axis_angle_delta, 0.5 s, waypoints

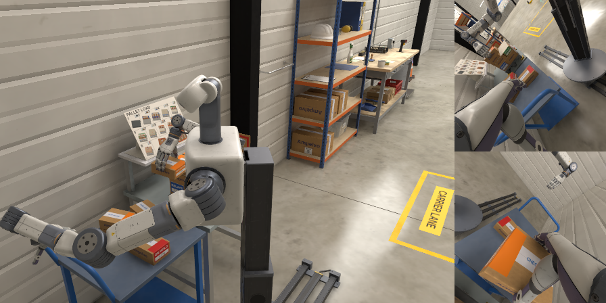R 270 -587 354, 10 -8 -99, 49 87 -2, 96, tips 15 -17 120, 21 109 121, 4 107 125, -12 107 121, -27 101 104. L 607 58 329, 10 -8 -99, 72 70 2, 96, tips 15 28 114, 21 -121 114, 4 -122 115, -13 -122 112, -28 -118 91. Base. Camera 42 1144 1202, -4 -91 -41, -100 4 -1

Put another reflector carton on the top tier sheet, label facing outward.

right position: -14.2 -4.0 2.4; rotation: 0.06 0.09 -0.99 6.9; gripper: 9.5; thumb: -0.5 1.0 0.2; index: -0.1 -0.8 0.3; middle: 0.1 -1.4 0.1; ring: 0.1 -1.1 0.3; little: -0.1 0.3 -0.2
left position: 0.0 0.0 0.0; rotation: 0.99 -0.03 -0.12 0.1; thumb: 0.0 -0.1 0.0; index: 0.0 0.0 0.0; middle: 0.0 0.0 0.0; ring: 0.0 0.0 0.0; little: 0.0 0.0 0.0
base: 0.0 0.0 0.0
